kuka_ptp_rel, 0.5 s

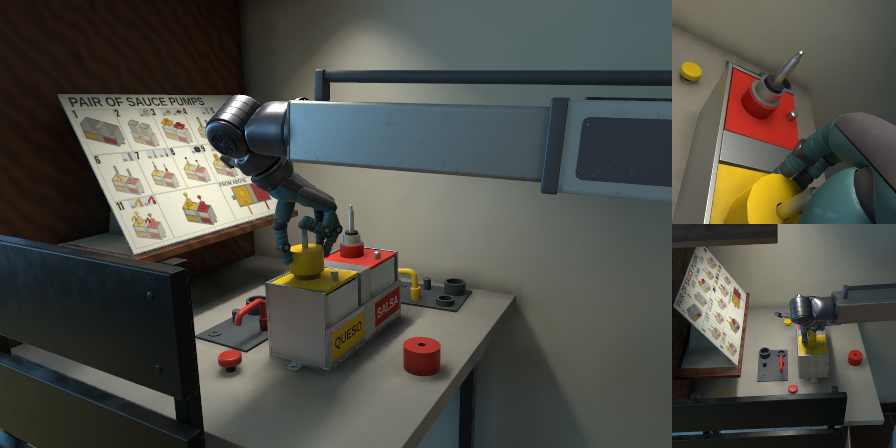R joints 1 93 280 -33 -112 116, 760 -108 167, 1 0 -100, -56 -83 0, 46, tips 13 13 123, 24 74 123, 6 75 122, -8 29 66, -17 31 57. Torso joints 705. Base. Camera 386 603 388, 40 -89 -22, -91 -41 -3

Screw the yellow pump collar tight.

PTP_REL {A1 -0.06, A2 0.00, A3 -1.7, A4 -0.07, A5 0.03, A6 0.10}
GRIP(31.8)
SET_thumb({thumb_x 1.5, thumb_y -0.2, thumb_z 0.1})
SET_middle({middle_x -0.9, middle_y -0.5, middle_z 0.7})
SET_ring({ring_x 0.1, ring_y -0.1, ring_z -1.6})
